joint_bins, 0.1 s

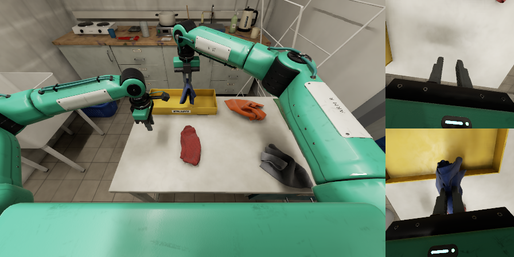R joints 95 5 -87 60 -88 96 51, 700 26 1059, -1 -1 -100, 7 -100 1, 10. L joints 85 47 -85 119 88 -93 -19, 497 188 983, -1 0 -100, -100 0 1, 26. Torso joints 640. Base. Head 0 52. Camera 132 1 1424, 62 0 -79, 0 -100 0

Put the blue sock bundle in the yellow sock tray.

128 118 128 108 128 127 123 13 128 128 128 128 128 128 128 59 128 128 128 128 128 128
